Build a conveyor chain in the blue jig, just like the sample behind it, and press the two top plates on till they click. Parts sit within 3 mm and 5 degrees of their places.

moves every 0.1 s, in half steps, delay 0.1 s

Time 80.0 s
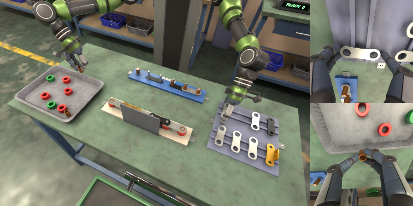C552 R421633406499600500409499540006t500488646i512513648m488510646e473570462 L582649357501600502454502411098t500558645i512443647m488444647e580569454

R629490481499480497500
R629492484499480497500
R630492487498480499500
R629492488498480499500
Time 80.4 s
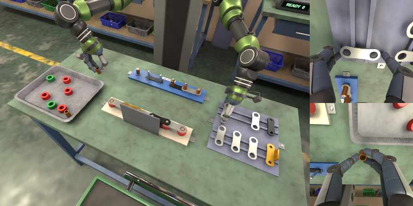C552 R443631402499600500404499529006t500488646i512513648m488510646e482569471 L582649357501600502454502411098t500558645i512443647m488444647e580569454

R630492491498480499500
R630492495499480497500
R630492500499480497500
R629490502499480497500
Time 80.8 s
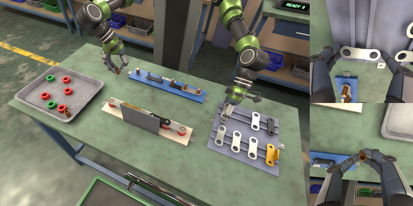C552 R465630401499600500402499517006t500488646i512513648m488510646e483567482 L582649357501600502454502411098t500558645i512443647m488444647e580569454

R630490504499480497500
R631492505499480497500
R630492507499480497500
R630492507499480497500i500488495m500494498
